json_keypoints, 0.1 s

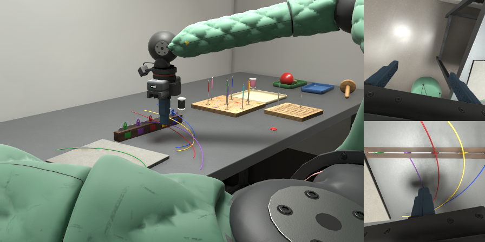R 842 -320 56, 0 0 -100, 30 -95 0, 0. L 877 235 169, 0 0 -100, 0 -100 0, 110. Camera -42 476 398, 69 -67 -28, -70 -72 1
{"right": {"points": [841.8, -320.0, 175.6, 839.0, -310.4, 55.6, 845.0, -329.5, 55.6]}, "left": {"points": [876.8, 234.9, 289.0, 876.6, 170.1, 168.9, 876.6, 300.1, 169.2]}}

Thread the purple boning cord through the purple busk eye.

{"right": {"points": [844.4, -320.3, 175.9, 841.6, -310.6, 55.9, 847.6, -329.6, 55.9]}, "left": {"points": [877.0, 235.0, 288.9, 876.6, 170.2, 168.8, 876.7, 300.2, 169.0]}}
